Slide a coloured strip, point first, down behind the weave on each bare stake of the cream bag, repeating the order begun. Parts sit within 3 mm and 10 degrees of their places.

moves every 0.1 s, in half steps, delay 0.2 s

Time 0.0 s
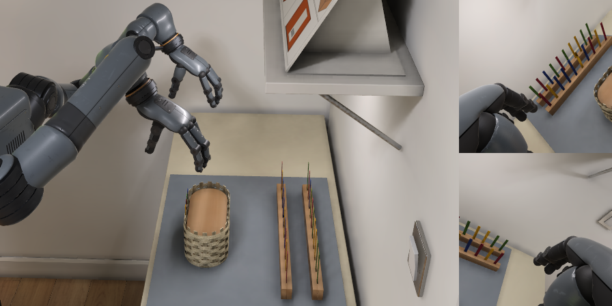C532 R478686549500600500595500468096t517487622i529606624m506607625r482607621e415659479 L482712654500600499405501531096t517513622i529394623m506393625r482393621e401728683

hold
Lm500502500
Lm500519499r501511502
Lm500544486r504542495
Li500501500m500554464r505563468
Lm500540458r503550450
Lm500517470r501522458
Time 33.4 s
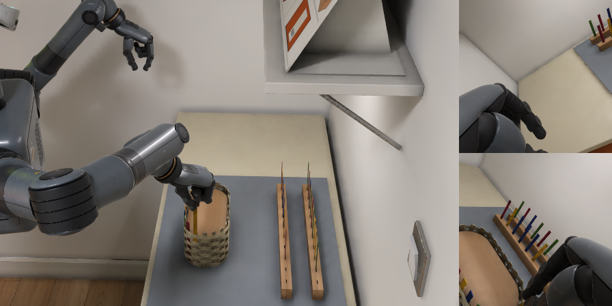C532 R486735567505600508591492540000t516540623i524550625m506545563r486543556e441660471 L443712703501600500401501484005t517468624i525439625m506456575r487460567e357728691

R498554499t500499500i500501500
R498538499t500499500i500501500
R500522500t500498500i500502500e509504505
Rt500498500i500502500e504496506
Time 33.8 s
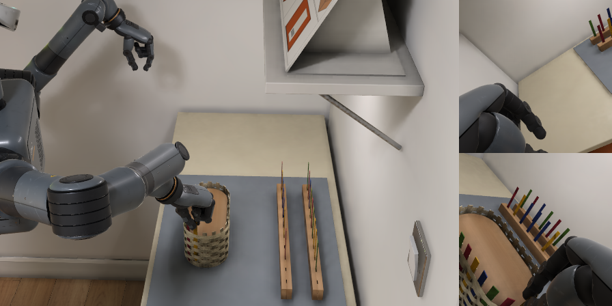C532 R486747567505600508591493540000t516538623i524551625m506545563r486543556e445664473 L443712703501600500401501484005t517468624i525439625m506456575r487460567e357728691

Rt501494500i501507500m500500502r500499502
Rt501493500i501509500m500499506r500498506
R500496500t501495500m500500506r500498507
R507470498500502500500t500499500m500500506r500498506
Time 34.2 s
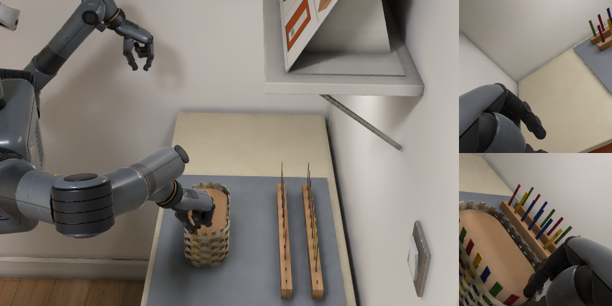C532 R486748567505600508591492540002t516533623i524557625m506545566r487542558e446663474 L443712703501600500401501484005t517468624i525439625m506456575r487460567e357728691

R520442498500512500500m500500505r500499505
R561444496500546500500m500499505
R604464494500578500500
R630482497500596500500e568492594
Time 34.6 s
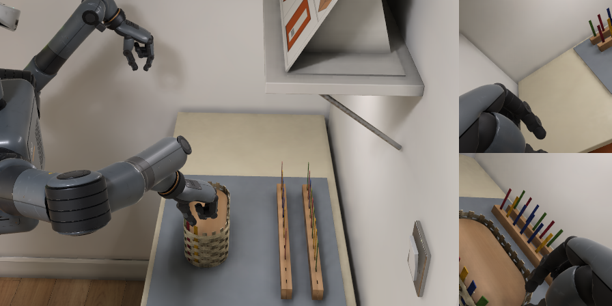C532 R492739566506600508596492526005t517531623i525561625m506544573r487540566e445661475 L443712703501600500401501484005t517468624i525439625m506456575r487460567e357728691

R636496499500600500500e572500615
R628500499498594499500
R616500496498584499500
R586502497498554499500
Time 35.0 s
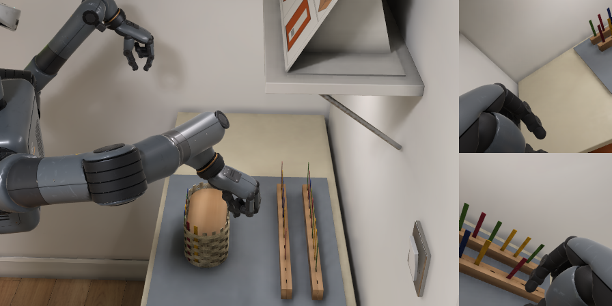C532 R520737566508600503590493458004t516531623i525561625m506544574r487540566e460661497 L443712703501600500401501484005t517468624i525439625m506456575r487460567e357728691

R561502496499528497500
R531500496
R509500499501502498500
hold
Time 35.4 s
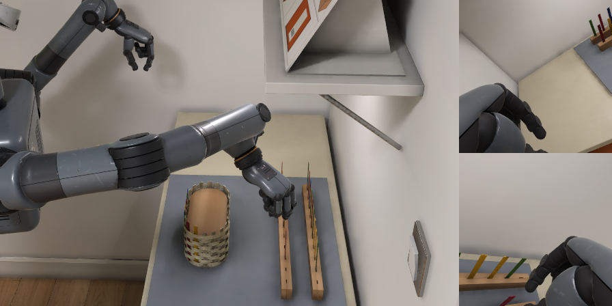C532 R534737565509600500576493435004t517531623i525561625m506544574r487540566e465665508 L443712703501600500401501484005t517468624i525439625m506456575r487460567e357728691

hold
R513524500
R522546497
R520556498
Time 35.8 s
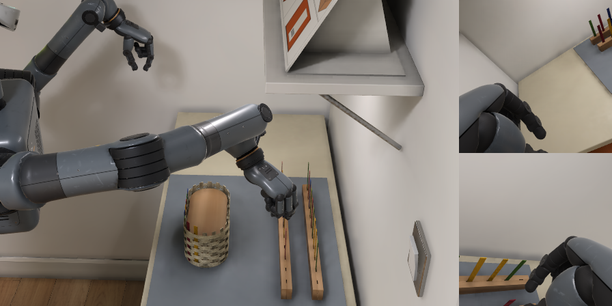C532 R535738565509600500576493435004t516531623i525561625m506544574r487540566e465666509 L443712703501600500401501484005t517468624i525439625m506456575r487460567e357728691

R511548500t500502500i500498500
R502530501
R499512497t501505499i500495498m500500498r500501499
R498504499t500503500i499496500m500500501r500500501
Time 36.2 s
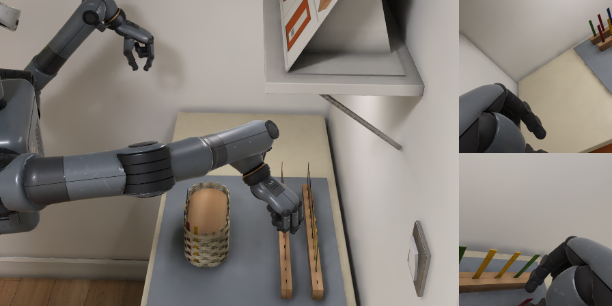C532 R538748565509600500576493435002t517533623i525560625m506544574r487540566e467672511 L443712703501600500401501484005t517468624i525439625m506456575r487460567e357728691

R500502500t500503501m500500501r500500501
Rt500502501i500498501
Rt500504500i500496500
Rt500505500i500495500
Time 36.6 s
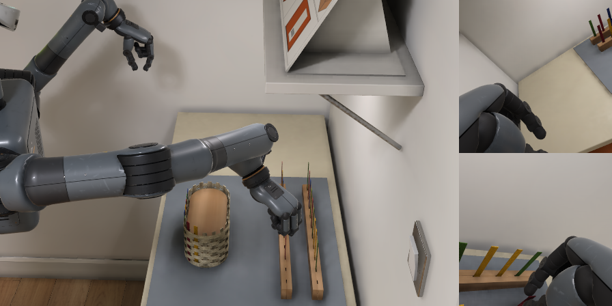C532 R538749565509600500576493435000t517536624i524556625m506544575r487540567e467672511 L443712703501600500401501484005t517468624i525439625m506456575r487460567e357728691

R500494500t500505500i500495500
R500470500t501504499i500496499m500500499r500500499
R500438500500502500500t501507497i499493496m500500497r500500497
R496404501500508500500t501510496i499490495
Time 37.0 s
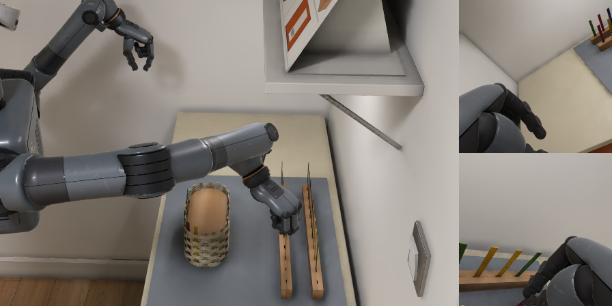C532 R538747565509600500576493435000t517540624i524552625m506544575r487540567e467671511 L443712703501600500401501484005t517468624i525439625m506456575r487460567e357728691

R487384502500518500500i499491496m500500497r500500497
R464380504498536499500t502509497i499491496m500500497r500500497
R436396507497552501500m500500497r500500497
R404430513499560502500m500500497r500500497e486458533
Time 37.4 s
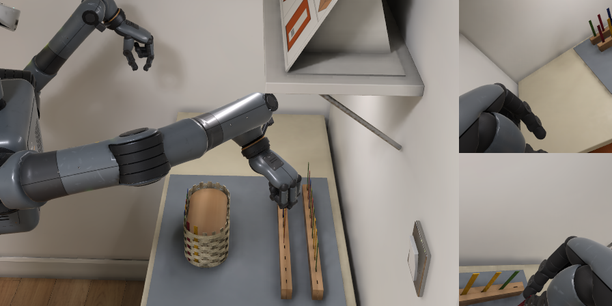C532 R534724565510600499566493425000t516541623i524552624m506544571r487540563e464661511 L443712703501600500401501484005t517468624i525439625m506456575r487460567e357728691

R384468516497560501500e482452538
R383498514497554501500m500500497r500501497e478450539
R396514512497546501500e479458535
R430530505499528502500t503509497m500500497r500501498e486474527
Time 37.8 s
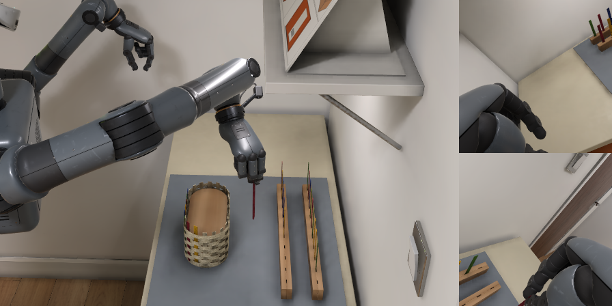C532 R512715568509600495530493405000t516541623i524551624m506544567r487541559e460651518 L443712703501600500401501484005t517468624i525439625m506456575r487460567e357728691

R465536503499512502500e493486521
R488526498e498496512
R498510499m500501499r500501499e501500504
Re499500502
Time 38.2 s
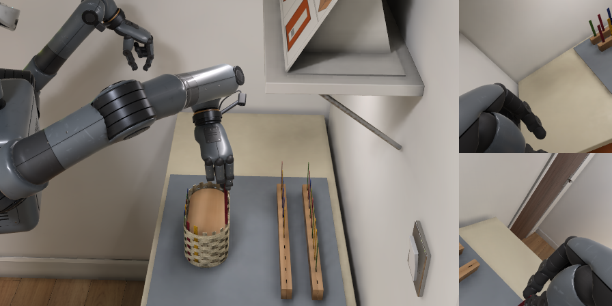C532 R502720569508599493517492402000t516541623i524551624m506544565r487541557e458647523 L443712703501600500401501484005t517468624i525439625m506456575r487460567e357728691

hold
hold
R499508497503500503500
R499516496504500506500
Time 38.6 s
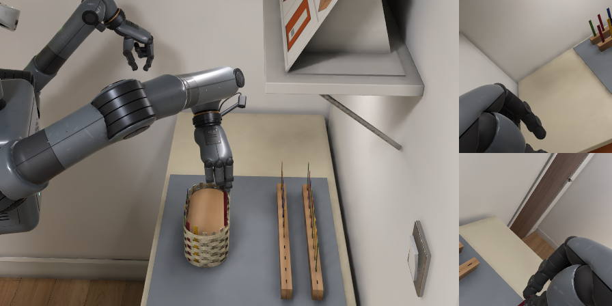C532 R502720569507600494517492402000t516541623i524551624m506545564r486542557e458647523 L443712703501600500401501484005t517468624i525439625m506456575r487460567e357728691

R496516499
R495514502501500503500
R492514506
R494514506
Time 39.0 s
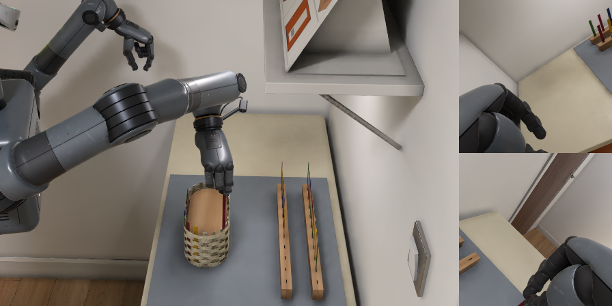C532 R501724569504600496517495402000t516541623i524551624m506545564r486542557e458649522 L443712703501600500401501484005t517468624i525439625m506456575r487460567e357728691

R497516503
R500518500
R501512498
hold
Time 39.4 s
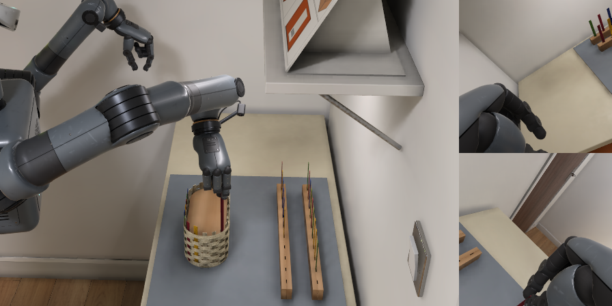C532 R500727570504600496517495402000t516541623i524551624m506545564r486542557e459650523 L443712703501600500401501484005t517468624i525439625m506456575r487460567e357728691

hold
R498520499
R499540502
R499560502
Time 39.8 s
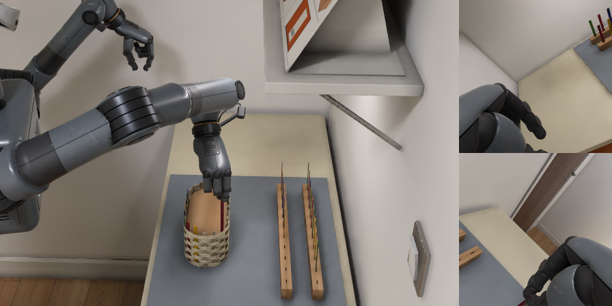C532 R500729570504600496517495402000t516541623i524551624m506545564r486542557e460651523 L443712703501600500401501484005t517468624i525439625m506456575r487460567e357728691

R500570500t503507498i499493498
R500568500t501502499i500498499
R500554500t500499500i500500499
R498536499t500499500i500501500
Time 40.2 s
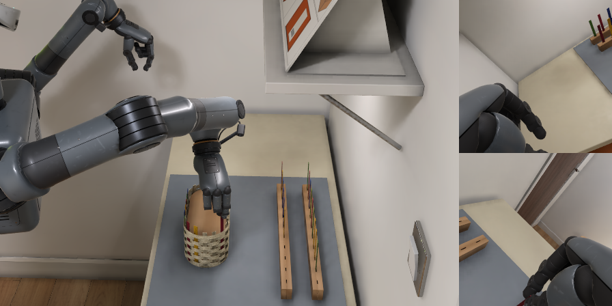C532 R500743570504600495517495402000t516541623i524552625m506545564r486542557e463658526 L443712703501600500401501484005t517468624i525439625m506456575r487460567e357728691

R498520499t500498500i500502500
R500510500t500498500i500502500
Rt500494500i500506500m500500502r500499502
Rt501493500i501506500m500499505r500499505
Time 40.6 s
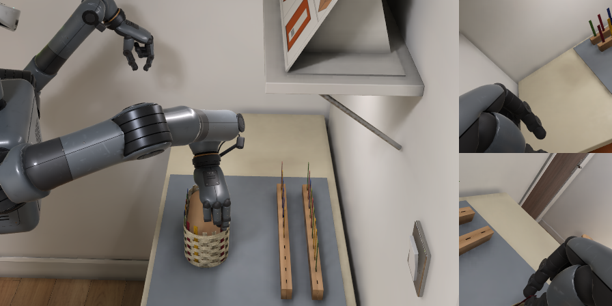C532 R500749570504600496517495402000t516539623i524554624m506545564r486542557e464661527 L443712703501600500401501484005t517468624i525439625m506456575r487460567e357728691

R501494498i501505500m500500506r500499505
R503474499m500500506r500499506
R509452499500496500500i500502501m500500506r500499505
R542446496501480498500r500499504
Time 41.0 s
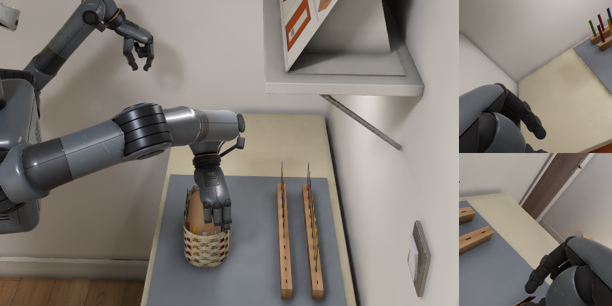C532 R501747570504600495517495402003t516532623i525560624m506544570r487541562e464660526 L443712703501600500401501484005t517468624i525439625m506456575r487460567e357728691

R580454490501464498500e490476486
R607472487501456498500m500500501r500500501e496488488
R615492486499452497500
R620502485499448497500
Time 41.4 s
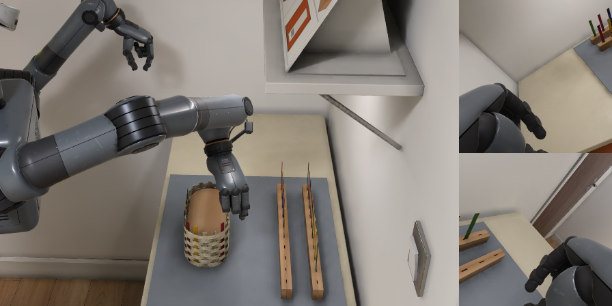C532 R515737568506600497539495408004t517532623i525562625m506544574r487540566e462655523 L443712703501600500401501484005t517468624i525439625m506456575r487460567e357728691

R617502486501450496500
R609500486501454496500
R593502488501462496500
R571502491501476496500
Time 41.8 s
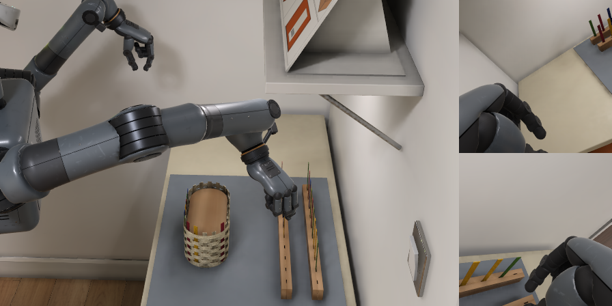C532 R540737565508600499568494427004t517532623i525562625m506544575r487540566e464660521 L443712703501600500401501484005t517468624i525439625m506456575r487460567e357728691

R546502495501490498500
R524502498
hold
hold
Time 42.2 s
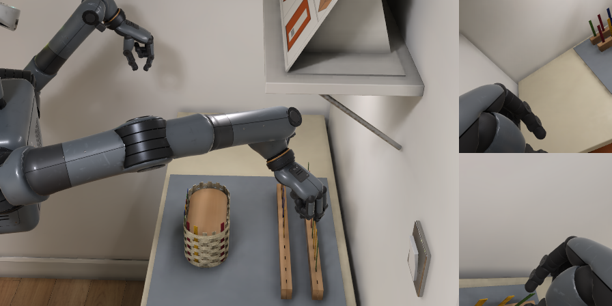C532 R551737564508600500576493435004t517532623i525562625m506544575r487540566e466664521 L443712703501600500401501484005t517468624i525439625m506456575r487460567e357728691

hold
R513522500
R523546500
R520556498
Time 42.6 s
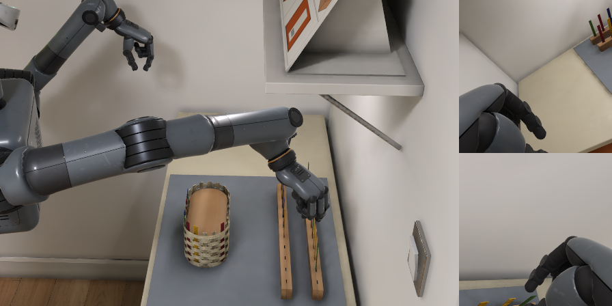C532 R552738564509600500576493435004t517532623i525562625m506544575r487540566e466666522 L443712703501600500401501484005t517468624i525439625m506456575r487460567e357728691

R511546500t500501501i499497500
R502528501t501501500i500497499
R500512500t501506499i500492498m500500498r500500498
R500504500t500504500i499495500m500500501r500500501
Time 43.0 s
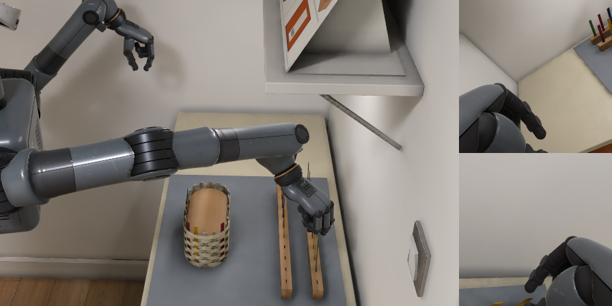C532 R555748564509600500576493435003t517532624i525559625m506544575r487540566e468672525 L443712703501600500401501484005t517468624i525439625m506456575r487460567e357728691

Rm500500501r500500501
Rt500502501i500497501
Rt500504500i500495500
Rt500505500
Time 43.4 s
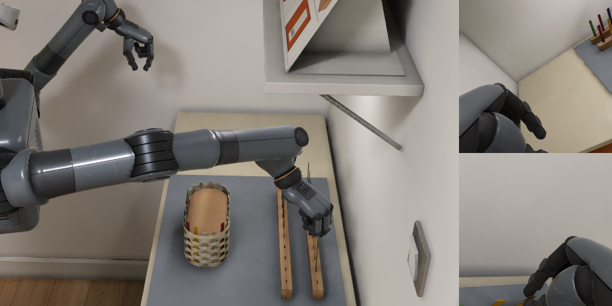C532 R555749564509600500576493435000t517536624i524554625m506544575r487540567e468673525 L443712703501600500401501484005t517468624i525439625m506456575r487460567e357728691

R500494500t500501499
R500468500t501505498i500494497m500500499r500500499
R500438500t501508497i499490496m500500497r500500497
R496402501500502500500t501511497i499490496
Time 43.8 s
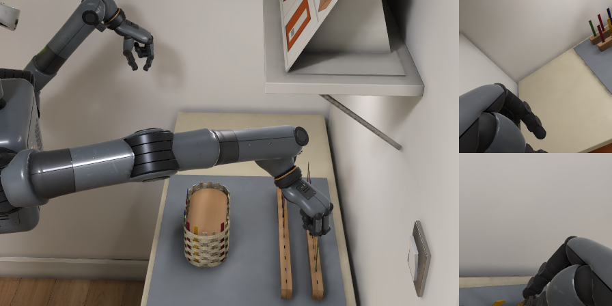C532 R555747564509600500576493435000t517538623i524551625m506544575r487540567e468672525 L443712703501600500401501484005t517468624i525439625m506456575r487460567e357728691

R485382501500504500500t502510497m500500497r500500497
R459380507500510500500m500500497r500500497
R431398514500514500500i499490496m500500497r500500497
R402432520500516500500m500500497r500500497e467432486
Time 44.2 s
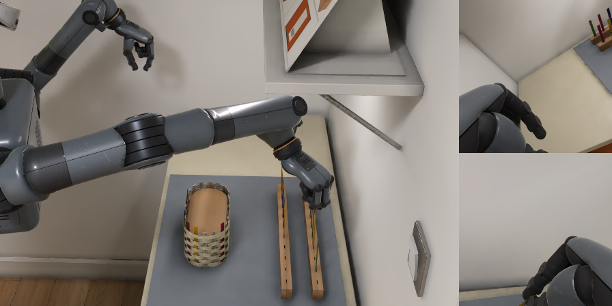C532 R551724564509600500573493432000t516540623i524550625m506544571r487540563e464660521 L443712703501600500401501484005t517468624i525439625m506456575r487460567e357728691

R381466524499518502500
R371488524499520502500t503509497m500500497r500501497
R372498525497518501500
R381510524497514501500m500500497r500501498
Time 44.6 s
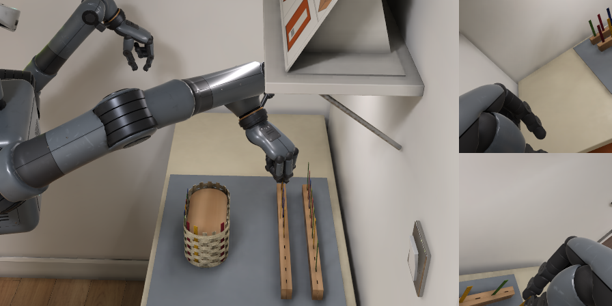C532 R527714569510599499564493424000t516540623i524550625m506544567r487541559e457647518 L443712703501600500401501484005t517468624i525439625m506456575r487460567e357728691

R395520520499512502500
R432530512
R466536505499504502500m500501498r500501499
R489528502
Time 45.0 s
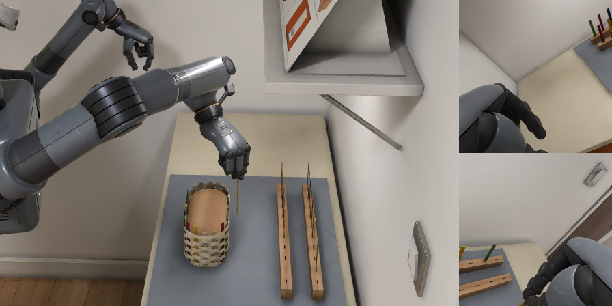C532 R506717574510599498558492419000t516540623i524550625m506544565r487541557e455643518 L443712703501600500401501484005t517468624i525439625m506456575r487460567e357728691

hold
hold
hold
R500506500501500503500
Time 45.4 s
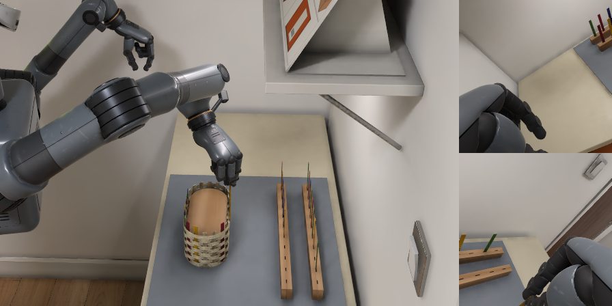C532 R505721574509600497557492418000t516540623i524550625m506545563r486542557e455644519 L443712703501600500401501484005t517468624i525439625m506456575r487460567e357728691

R502514501502500505500
R497516501
R493514502
R491514501
